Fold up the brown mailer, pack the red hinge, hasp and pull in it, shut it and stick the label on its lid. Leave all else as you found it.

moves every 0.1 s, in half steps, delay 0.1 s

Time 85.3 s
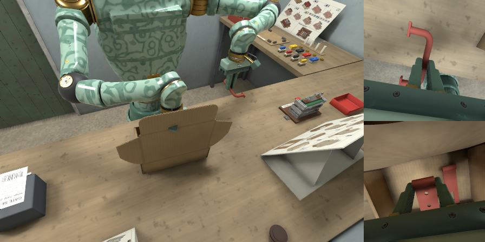C548 R499639343506598481404500471040e424592360 L558622407504600492408500460011e598564470

R498566501
R501548502
R501532502
R500516500
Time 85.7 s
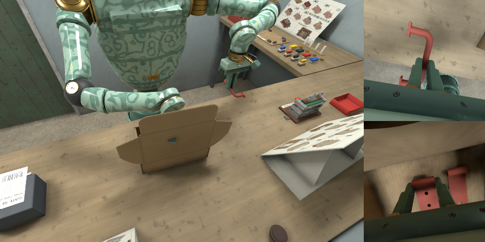C548 R499651343506598480404500471040e424599364 L558622407504600492408500460011e598564470

R498510501500500500512
hold
hold
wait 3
R500450500
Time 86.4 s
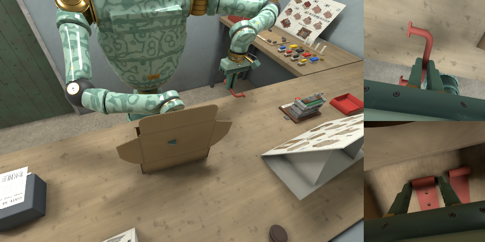C548 R498653343507598480404500470052e424600365 L558622407504600492408500460011e598564470

R498400501
R494374500
R484380501503498501500
R450404508505496503500
